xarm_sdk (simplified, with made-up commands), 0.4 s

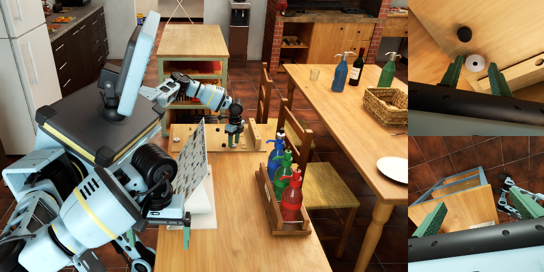R 421 -298 359, 0 -1 -100, -94 -34 0, 110. L 307 692 35, 1 -1 -100, 32 95 0, 45. Base. Camera 699 -749 941, -31 80 -50, 93 37 2
right.set_servo_cartesian([420.8, -298.2, 358.9, 179.8, -0.5, -69.9])
right.set_gripper_position(850)
left.set_servo_cartesian([307.5, 691.9, 34.9, -179.7, 0.5, 161.3])
left.set_gripper_position(351)
base.move(0.0, 0.0, 0.0)

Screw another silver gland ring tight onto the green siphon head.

right.set_servo_cartesian([420.7, -298.3, 358.9, 179.9, -0.5, -69.9])
left.set_servo_cartesian([307.3, 691.2, 25.7, -179.7, 0.5, 161.3])
